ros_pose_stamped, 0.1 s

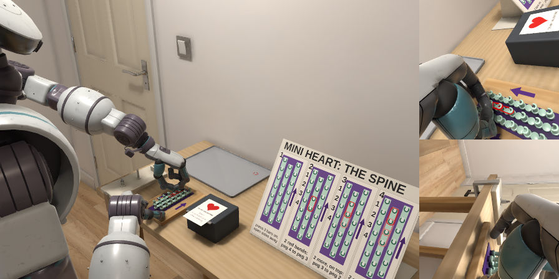R 463 191 29, 76 21 -62, -21 98 7, 43, tips 13 15 151, 21 103 153, 8 55 93. L 576 236 42, 0 -8 -100, -87 48 -4, 0, tips 25 -51 133, 28 -65 136, 9 -56 78. Camera 20 -893 832, 48 76 -44, 83 -55 -5
right_pose: {position: {x: 0.4626, y: 0.1908, z: 0.0291}, orientation: {x: -0.079, y: 0.896, z: 0.077, w: 0.430}}
right_gripper: {position: 0.0434}
right_thumb: {thumb_x: 0.0128, thumb_y: 0.0151, thumb_z: 0.1508}
right_index: {index_x: 0.0214, index_y: 0.1032, index_z: 0.1531}
right_middle: {middle_x: 0.0083, middle_y: 0.0545, middle_z: 0.0932}
left_pose: {position: {x: 0.5757, y: 0.2360, z: 0.0416}, orientation: {x: 0.507, y: -0.861, z: 0.036, w: 0.020}}
left_gripper: {position: 0.0000}
left_thumb: {thumb_x: 0.0246, thumb_y: -0.0512, thumb_z: 0.1334}
left_index: {index_x: 0.0278, index_y: -0.0649, index_z: 0.1355}
left_middle: {middle_x: 0.0090, middle_y: -0.0559, middle_z: 0.0783}

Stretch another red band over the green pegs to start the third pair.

right_pose: {position: {x: 0.4636, y: 0.1904, z: 0.0136}, orientation: {x: -0.084, y: 0.902, z: 0.066, w: 0.419}}
right_gripper: {position: 0.0418}
right_thumb: {thumb_x: 0.0238, thumb_y: 0.0153, thumb_z: 0.1522}
right_index: {index_x: 0.0267, index_y: 0.0992, index_z: 0.1538}
right_middle: {middle_x: 0.0087, middle_y: 0.0545, middle_z: 0.0932}
left_pose: {position: {x: 0.5778, y: 0.2375, z: 0.0410}, orientation: {x: 0.577, y: -0.816, z: 0.036, w: 0.012}}
left_thumb: {thumb_x: 0.0275, thumb_y: -0.0695, thumb_z: 0.1221}
left_index: {index_x: 0.0318, index_y: -0.0472, index_z: 0.1236}
left_middle: {middle_x: 0.0091, middle_y: -0.0553, middle_z: 0.0786}
